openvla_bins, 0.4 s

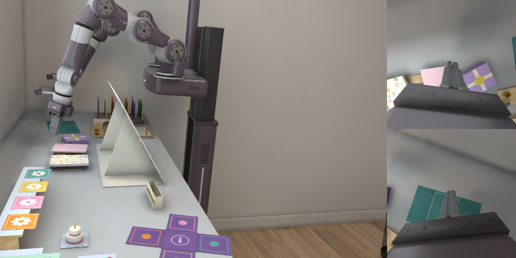R -664 -83 1625, -44 86 -25, -77 -22 60, 0. L -527 9 1325, -33 91 26, 11 -24 97, 3. Base. Camera 1278, 9 -96 -25

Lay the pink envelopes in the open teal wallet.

128 128 128 128 128 128 0 153 135 117 131 102 116 104 128 128 128
